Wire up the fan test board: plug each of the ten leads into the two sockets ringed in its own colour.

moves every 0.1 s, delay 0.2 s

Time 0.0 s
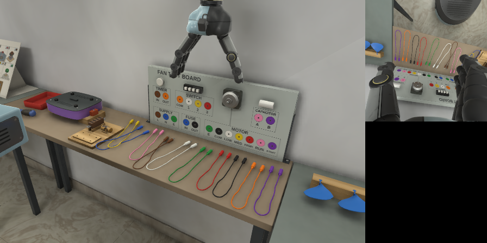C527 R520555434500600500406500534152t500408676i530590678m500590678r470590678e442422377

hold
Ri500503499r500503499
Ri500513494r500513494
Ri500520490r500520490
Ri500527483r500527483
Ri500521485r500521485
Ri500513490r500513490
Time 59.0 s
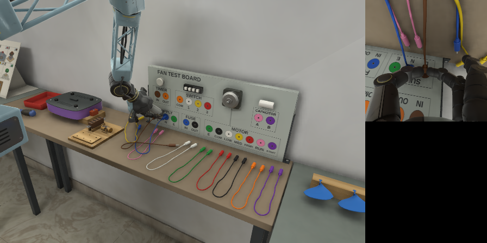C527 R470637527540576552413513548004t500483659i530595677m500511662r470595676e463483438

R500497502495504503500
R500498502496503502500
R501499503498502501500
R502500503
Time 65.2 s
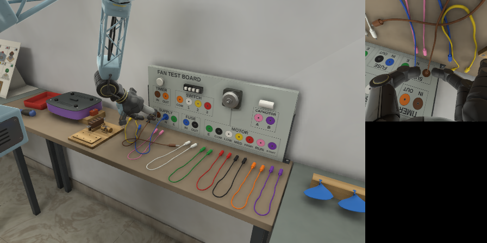C527 R463631509543576549412522543023t500476658i530625657m500522660r470624657e460474436

R511491478507517507500e515496480
R511492479507517506500e515498481
R512493480507517505500e514499482
R512494482507517505500e512500484
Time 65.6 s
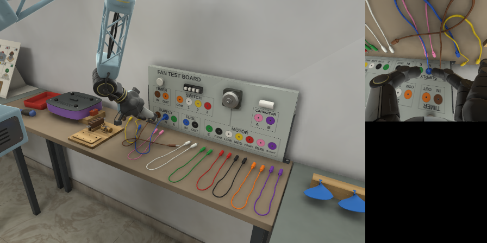C527 R467627499546576546424508564023t500476658i530625657m500522660r470624657e466471427

R512494482507517504500e510500487
R512495484506518503500e509501490
R512497485505518503500e507503494
R514498487504519502500e505504497
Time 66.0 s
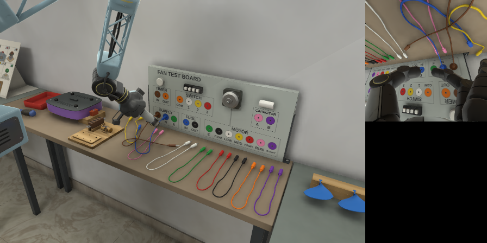C527 R472624491552575541441496581023t500476658i530625657m500522660r470624657e471471421

R514499489504519501500
R513501491503519500500
R514503493501519499500
R515504495500519499500e500510509
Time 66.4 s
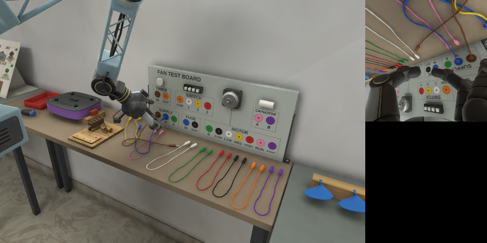C527 R478624486559574531465489593023t500476658i530625657m500522660r470624657e474472419

R515506496500519500500
R516510498501519500500
R516514503502518500500
R515519509503513499500
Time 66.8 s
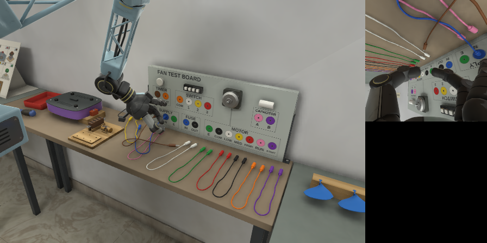C527 R485626483566574515491488599023t500476658i530625657m500522660r470624657e474476422

R513519511504508499500e507525508
R507513508
R503505503
hold
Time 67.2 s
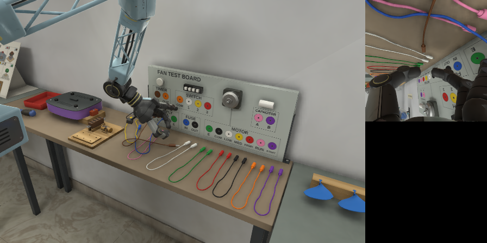C527 R490633487568573506508484598023t500476658i530625657m500522660r470624657e475485426

hold
R500512499499501501500
R500523499498502501500
R500530500497502501500
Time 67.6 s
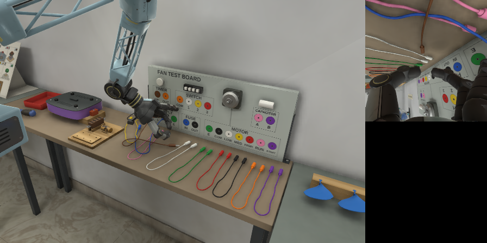C527 R491634487568573507508484598023t500476658i530625657m500522660r470625657e476487427

R501528500497501501500e503525509
R500523500e504521505
R500518499499500501500
R500514500
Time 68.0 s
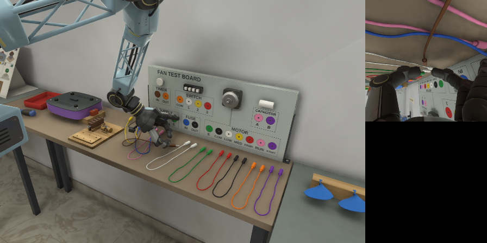C527 R491645486567574502511488599023t500476658i530625657m500522660r470625657e476496431

R499513500
R500508500
Rm500498500
Rt500502502m500495500
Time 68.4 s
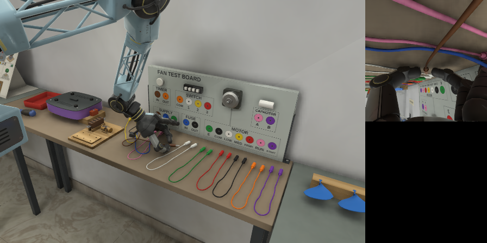C527 R491650486567574501511489599022t500477656i530625657m500522660r470625657e477501432

Rt500502502m500495500
Rt500503502m500495500
Rm500495500
Rt500502502m500495500
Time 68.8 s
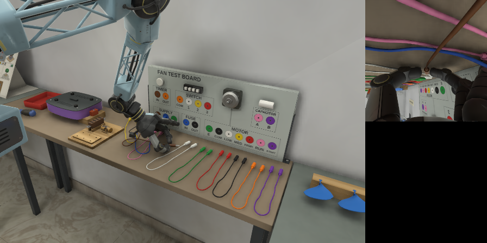C527 R491650486567575501511489599016t500479656i530625657m500518660r470625657e477501432

Rt500502502m500494500
Rt500503502m500494500
Rm500494500
Rt500502500i500499501m500494497r500499501
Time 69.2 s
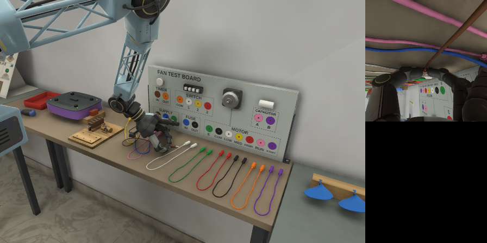C527 R491650486567575501511489599007t500481656i530625657m500511661r470625657e477501432

Rt500510495i500494505m500482488r500494505
Rt500517491i500493506m500472479r500493506
R500504502t500520489i500493506m500469476r500492506
R500499501i500492506r500492506
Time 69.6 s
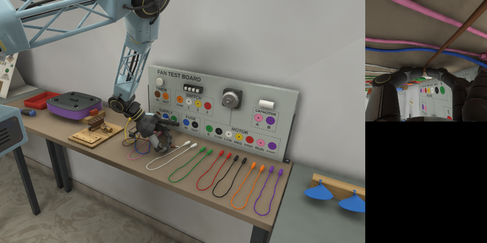C527 R490650486567575501511489599005t500481657i530624658m500510661r470621660e477501432

R500494500t500520488i500492506m500468475r500492506
R499487497t500521487i500492506r500492505
R497481494i500492506m500467474r500492505e500484493
R496480492t500518489i500492505m500471478r500492505e501483491
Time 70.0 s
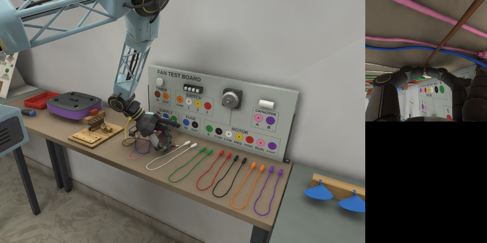C527 R490649486566575502511488599004t500482658i530617663m500510661r470612667e477500432

R497483493t500515492i500492505m500475483r500492505e500485493
R497490495t500512493i500492505m500480487r500492504
Rt500511494i500492505m500482488r500492504
Ri500492505
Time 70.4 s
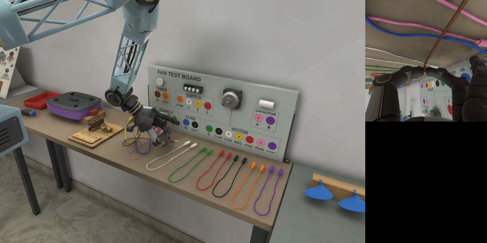C527 R489641484567575502510488599004t500482659i530607669m500510662r470602673e477493429

Ri500491504r500495502
R500500500500499500500
R498499498500493499500
R497499495500486499500r500501500
